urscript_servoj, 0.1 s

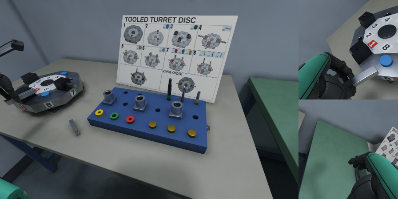R joints 140 87 -80 118 85 -112 48, 372 -401 306, 0 1 -100, 90 -43 0, 96, tips 15 -12 123, 21 106 124, 4 106 125, -13 107 122, -28 104 102. L joints 134 110 -106 112 47 -101 75, 348 622 108, 4 1 -100, -14 -99 -1, 10, tips 15 -34 124, 23 -59 125, 6 -59 125, -10 -43 56, -22 -41 51. Torso joints 217. Base. Head 17 32. Camera 154 27 381, 72 25 -65, 29 -96 -5
servoj([2.4383, 1.5252, -1.3949, 2.0555, 1.4820, -1.9489, 0.8412]) # right
rq_move(0) # right
set_thumb([0.015, -0.012, 0.123]) # right
set_index([0.021, 0.106, 0.124]) # right
set_middle([0.004, 0.106, 0.125]) # right
set_ring([-0.013, 0.107, 0.122]) # right
set_little([-0.028, 0.104, 0.102]) # right
servoj([2.3361, 1.9179, -1.8485, 1.9546, 0.8290, -1.7594, 1.3083]) # left
rq_move(227) # left
set_thumb([0.015, -0.034, 0.124]) # left
set_index([0.023, -0.059, 0.125]) # left
set_middle([0.006, -0.059, 0.125]) # left
set_ring([-0.010, -0.043, 0.056]) # left
set_little([-0.022, -0.041, 0.051]) # left
set_torso([0.217])
set_base([0.000, 0.000, 0.0000])
set_head([0.2998, 0.5553])

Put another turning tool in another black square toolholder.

servoj([2.4376, 1.5264, -1.3957, 2.0562, 1.4812, -1.9477, 0.8406]) # right
servoj([2.3214, 1.9372, -1.8004, 1.7936, 0.7822, -1.7063, 1.2253]) # left
rq_move(255) # left
set_thumb([0.017, -0.058, 0.114]) # left
set_index([0.021, -0.046, 0.120]) # left
set_middle([0.005, -0.048, 0.120]) # left
set_ring([-0.011, -0.043, 0.056]) # left
set_little([-0.021, -0.040, 0.052]) # left
